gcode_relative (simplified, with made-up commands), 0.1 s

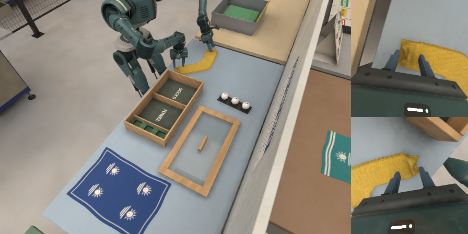R 365 -71 49, 0 0 -100, -77 -64 0, 50. L 481 228 36, 43 4 -90, 12 -99 2, 50. Base. Camera 921 -1100 1009, -30 53 -80, 88 48 -2

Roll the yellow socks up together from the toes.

T1 G91 G1 X0.2 Y-1.1 Z23.0
T2 G91 G1 X-0.2 Y-1.8 Z13.3
